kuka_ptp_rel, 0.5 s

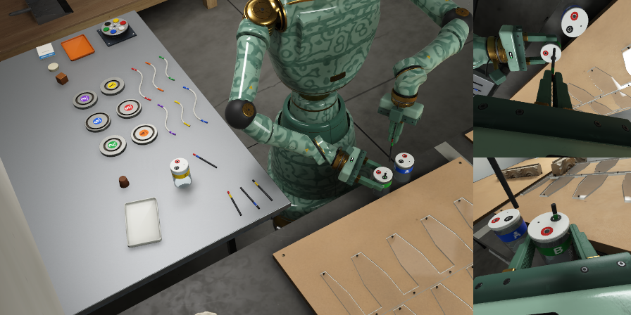R joints 74 41 -114 98 -48 -40 -37, 555 -91 -2, 74 62 -26, 64 -77 0, 55. L joints 96 6 -84 77 112 -97 42, 541 -59 154, 13 -21 -97, 85 53 0, 5. Torso joints 291. Camera 1482 -888 1468, -62 23 -75, 43 90 -8

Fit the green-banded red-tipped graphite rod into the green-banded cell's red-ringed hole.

R: PTP_REL {A1 -0.03, A2 -0.01, A3 0.01, A4 0.05, A5 0.11, A6 -0.07, A7 -0.09}
R: GRIP(45.2)
L: PTP_REL {A1 -1.74, A2 -6.07, A3 -0.16, A4 -7.11, A5 -2.18, A6 1.48, A7 -3.62}
L: GRIP(0.4)
